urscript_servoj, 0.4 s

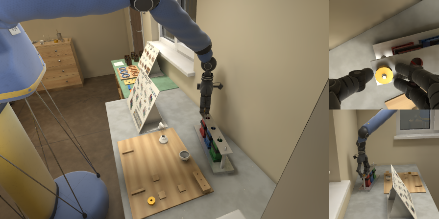R joints 97 18 -138 64 -50 24 -97, 962 -251 894, -1 -1 -100, -51 -86 1, 37, tips 0 -31 177, 15 29 178, -15 29 178. Torso joints 841. Base. Camera 462 -1011 1471, 27 79 -54, 94 -34 -4
servoj([1.6933, 0.3181, -2.4066, 1.1200, -0.8773, 0.4195, -1.6961])
rq_move(193)
set_thumb([0.000, -0.031, 0.177])
set_index([0.015, 0.029, 0.178])
set_middle([-0.015, 0.029, 0.178])
set_torso([0.841])
set_base([0.000, 0.000, 0.0000])

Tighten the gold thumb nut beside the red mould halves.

servoj([1.7542, 0.2612, -2.5866, 1.1583, -0.7016, 0.4963, -2.4015])
rq_move(211)
set_thumb([0.000, -0.024, 0.177])
set_index([0.015, 0.025, 0.178])
set_middle([-0.015, 0.023, 0.178])
set_base([0.000, 0.000, -0.0001])
